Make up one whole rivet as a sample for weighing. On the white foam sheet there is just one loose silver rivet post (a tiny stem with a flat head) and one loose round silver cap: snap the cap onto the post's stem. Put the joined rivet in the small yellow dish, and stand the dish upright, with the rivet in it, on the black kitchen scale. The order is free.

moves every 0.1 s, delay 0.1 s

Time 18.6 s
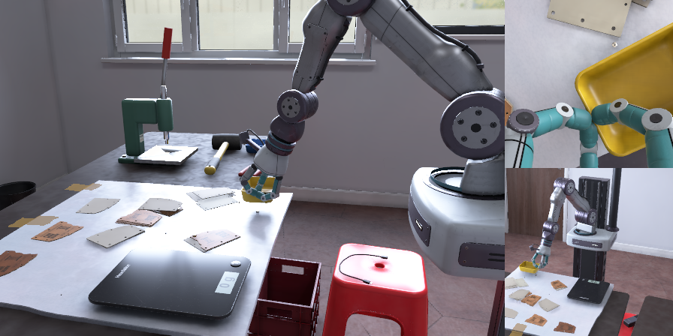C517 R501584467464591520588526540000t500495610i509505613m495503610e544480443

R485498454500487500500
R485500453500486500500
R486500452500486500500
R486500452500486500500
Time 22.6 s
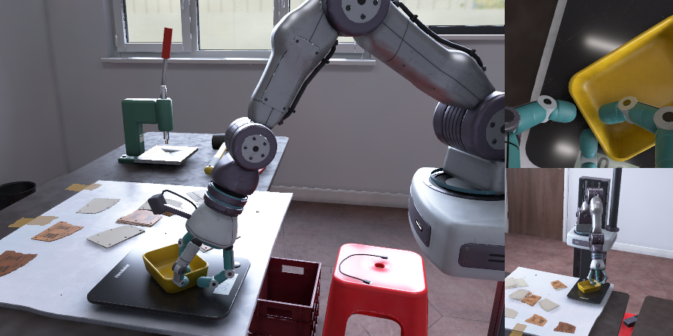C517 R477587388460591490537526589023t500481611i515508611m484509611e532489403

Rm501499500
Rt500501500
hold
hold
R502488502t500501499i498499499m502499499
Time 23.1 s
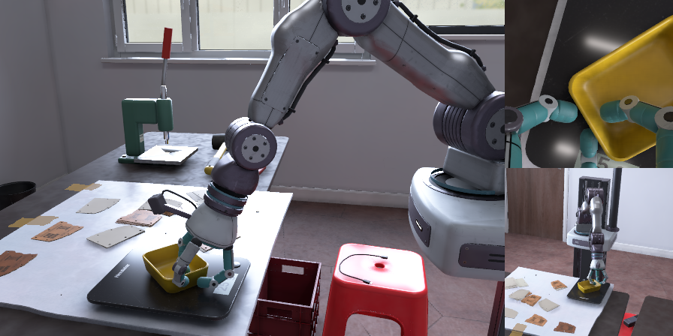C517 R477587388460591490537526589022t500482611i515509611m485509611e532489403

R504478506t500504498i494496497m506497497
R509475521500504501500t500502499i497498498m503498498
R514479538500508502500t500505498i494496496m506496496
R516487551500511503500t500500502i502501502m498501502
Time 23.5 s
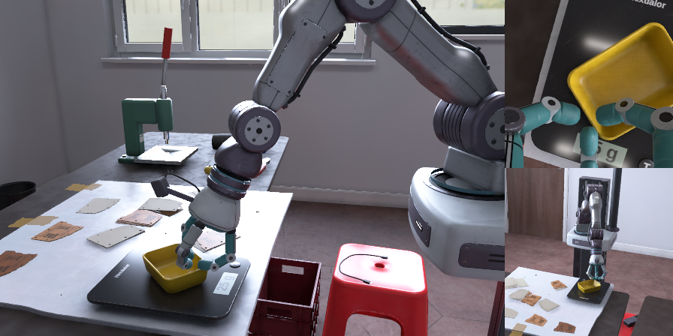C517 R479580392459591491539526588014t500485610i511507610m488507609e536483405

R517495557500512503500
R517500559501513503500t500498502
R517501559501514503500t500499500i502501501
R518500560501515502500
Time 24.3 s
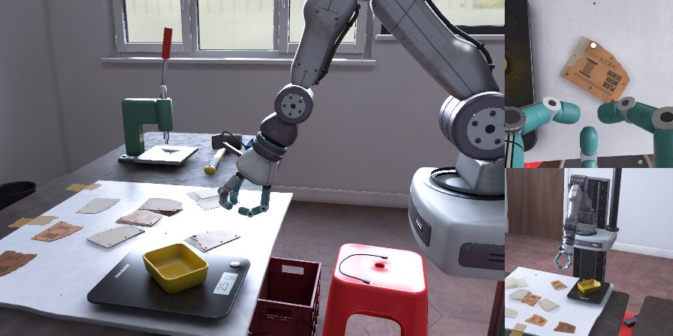C517 R492577437454588509568528567017t500485611i513508611m487508611e543476427

R517516559493515479500
R517519558490514476500
R516519555489513477500
R512520542491510484500
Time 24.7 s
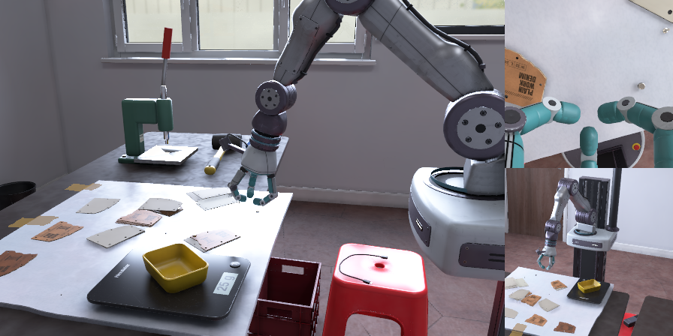C517 R499584460482598508586511549017t500485611i513508611m487508611e541482441

R507519526494506491500
R504512512497503496500
hold
R501500500500500500500
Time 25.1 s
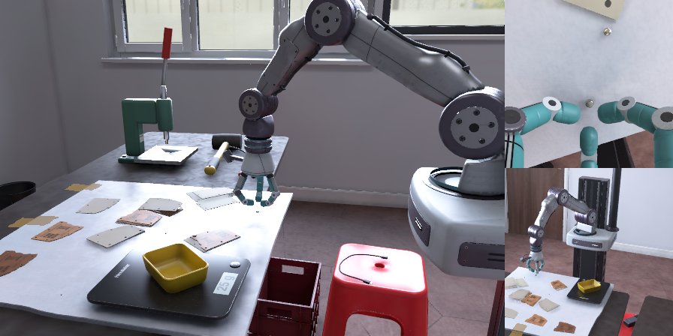C517 R503591473500600500592500539017t500485611i513508611m487508611e537493451

hold
hold
R500502500
R500505500
R500508500
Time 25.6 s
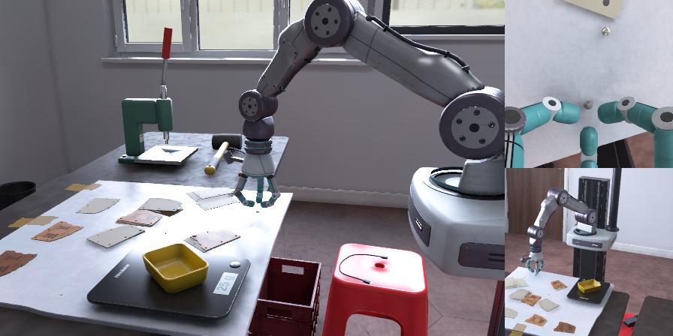C517 R503592473500600500592500539017t500485611i513508611m487508611e537494451

R500510500
R501509500
R501506500
R501503500
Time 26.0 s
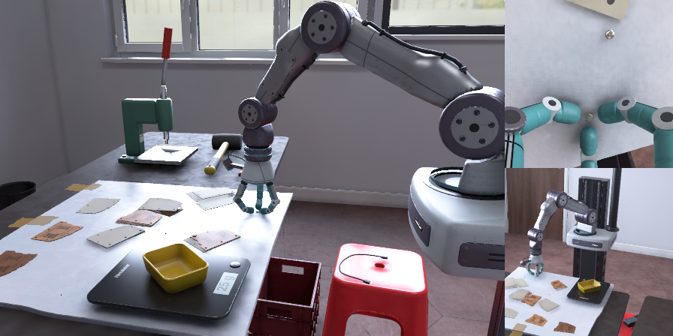C517 R502596473500600500592500539017t500485611i513508611m487508611e535496452

hold
hold
Rt500505500i496498500m504498500
hold
Rt500505500i496498500m504498500
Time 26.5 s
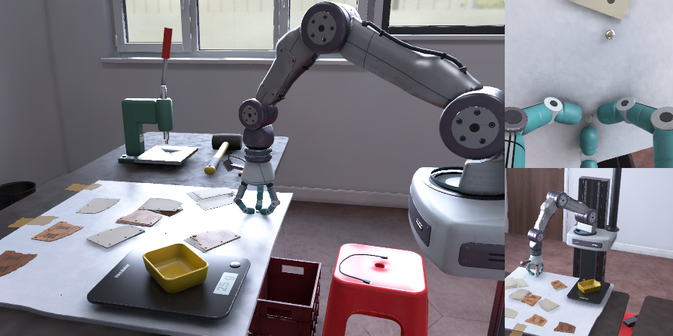C517 R502596473500600500592500539013t500487611i512507611m488507611e535497452

Rt500504500i496498500m504498500
R500501500t500504500i496498500m504498500
Rt500504500i496498500m504498500
Rt500499500i499500500m501500500
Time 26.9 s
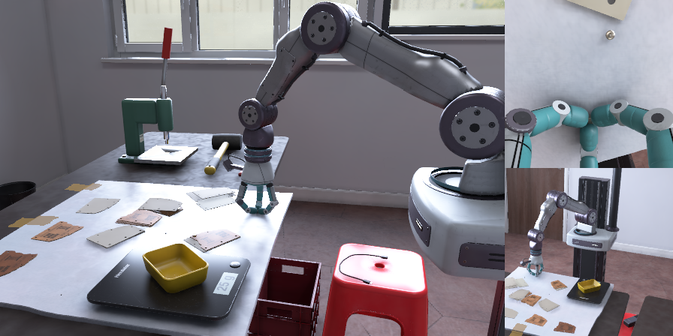C517 R502596473500600500592500539004t500492611i508505611m492505611e535497452

R501502500t500501498i497498497m503498497
Rt500502497i496497496m504497496
R501501500t500503498m504498497
Rt500502499i496498498
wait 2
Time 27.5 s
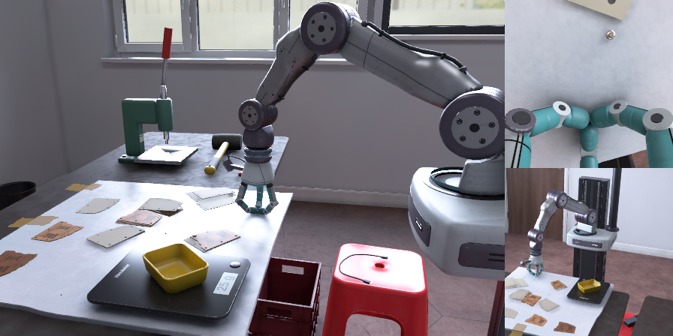C517 R502596473500600500592500539003t500493610i508504610m492504610e535497452

R501501500
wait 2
R501497500
R500492501
R496485506502500503500i496498497
R491481513503499505500t500503498i495497496m504497497
R484484523503498504500m505497497
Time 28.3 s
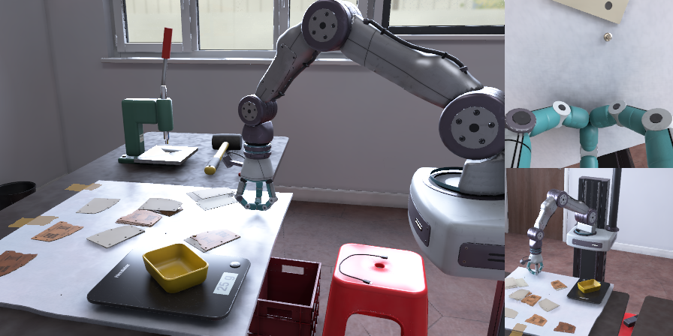C517 R501593474499600501592501539003t500492610i507504610m493504610e536495452

R478491530501498501500
R480502527498498497500
R486509518497498495500
R494508509498499497500
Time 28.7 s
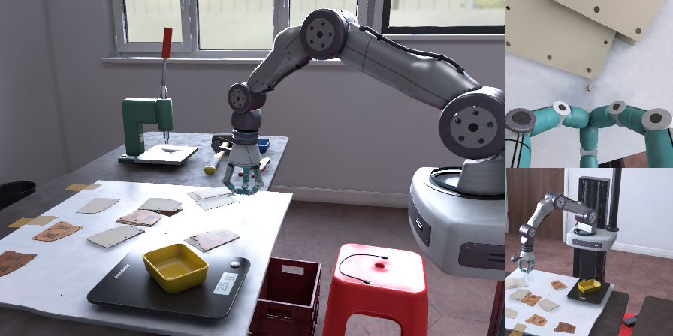C517 R493589484498600502591502542003t500492610i507504610m493504610e535501456

hold
R501499500
hold
hold
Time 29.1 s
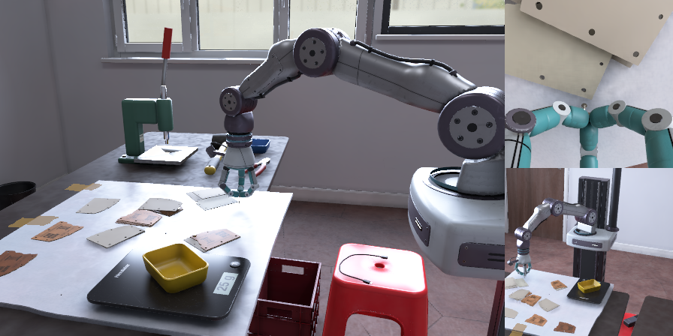C517 R492591486500600500591500542003t500492610i507504610m493504610e533507457

R500502499
R500503498
R500504498500499500500
R500503498
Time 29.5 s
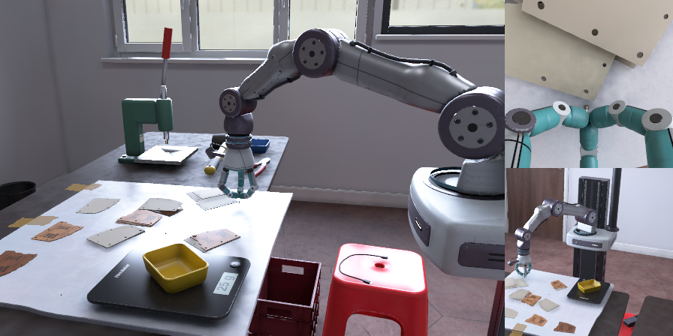C517 R491592486500600500590500543003t500492610i507504610m493504610e533507457

R500502499
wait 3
R501500500
hold
R501501499m505496496
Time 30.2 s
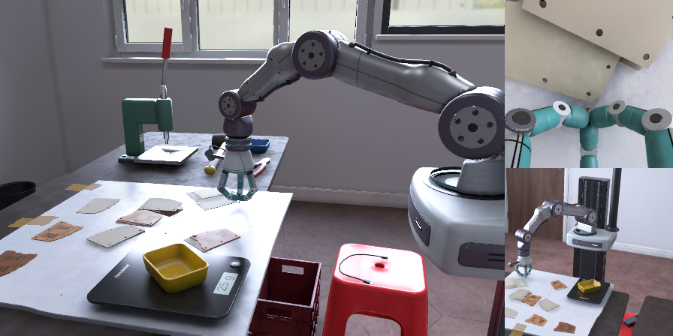C517 R491593485500600500590500543003t500492610i507504610m493504610e532508457

R501502499
R501502500
R501502500
hold
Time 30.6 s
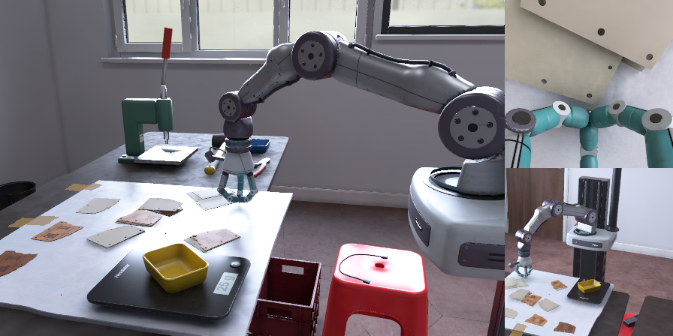C517 R491594485500600500590500543003t500492610i507504610m493504610e532508457

hold
R501502500
R501503500
R501504500t500504498i496496497m505496496
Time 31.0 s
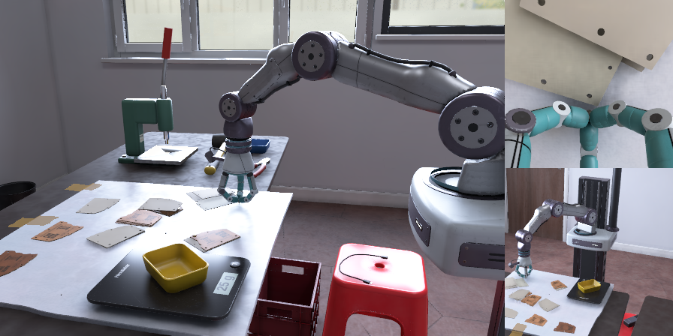C517 R491595485500600500590500543003t500492610i507504610m493504610e532509457

Ri496496497m505496496
Ri496496497m505496496
R501504500i496496497m505496496
Ri496496497m505496496
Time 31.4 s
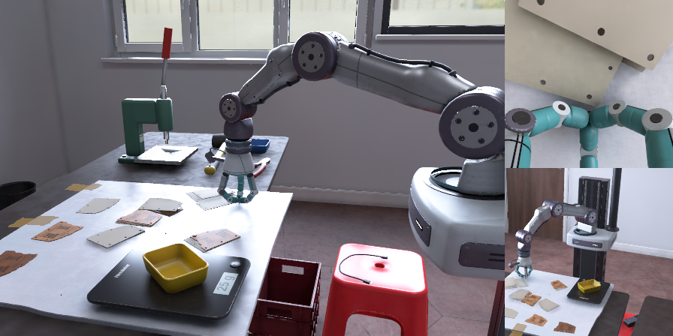C517 R491595485500600500590500543003t500492610i507504610m493504610e532509457

Ri496496497m505496496
R501503500i496496497m505496496
R501499500i496496497m505496496
R501494500500500500500i496496497m505496496
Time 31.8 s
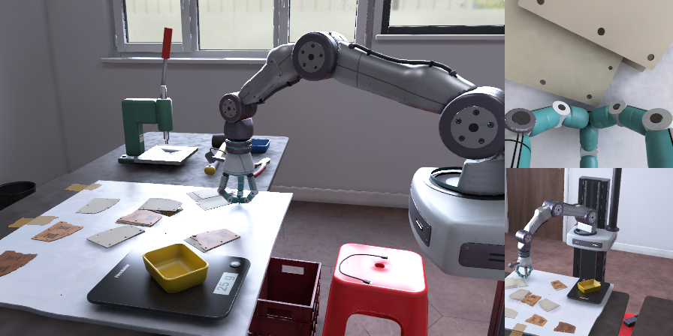C517 R491595485500600500590500543003t500492610i507504610m493504610e532509457

R500485496502498503500i496496497m505495496
R498478489504495506500i496496496m504495496
R495476476509491513500i496496496m504496496
R493478464513486519500t500504497i496496497m504496497
